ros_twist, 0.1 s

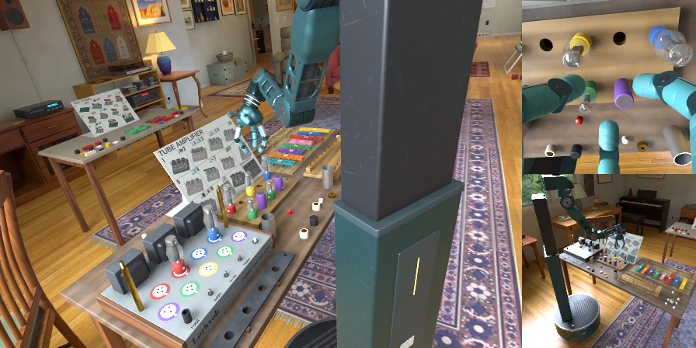R 516 -11 195, -1 1 -100, -9 -100 -1, 45, tips 0 -31 152, 27 16 153, -26 15 153. Base. Camera -458 447 627, 80 -39 -45, -49 -86 -12

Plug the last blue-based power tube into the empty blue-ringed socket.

twist: {linear: {x: 0.124, y: -0.142, z: -0.085}, angular: {x: 0.01, y: -0.04, z: -0.17}}
gripper: {position: 0.045}
thumb: {thumb_x: 0.000, thumb_y: 0.000, thumb_z: 0.000}
index: {index_x: 0.000, index_y: 0.000, index_z: 0.000}
middle: {middle_x: 0.000, middle_y: 0.000, middle_z: 0.000}
cmd_vel: {linear: {x: 0.000, y: 0.000}, angular: {z: 0.00}}
